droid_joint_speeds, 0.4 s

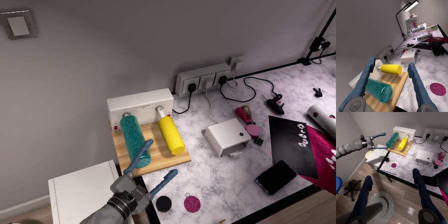R joints 69 51 -41 142 -128 98 3, 419 -90 402, 45 56 -69, 78 -62 0, 124. L joints 15 50 -24 104 -79 16 -92, 636 238 230, 79 -61 -6, -53 -63 -56, 102. Camera 262 294 849, 67 -11 -74, -7 -99 8

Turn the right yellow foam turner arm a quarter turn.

[0.00, 0.00, 0.00, 0.00, 0.00, 0.00, 0.00, 0.00, 0.28, -0.10, -0.85, -0.06, 0.99, -1.38, -0.50, 0.18]
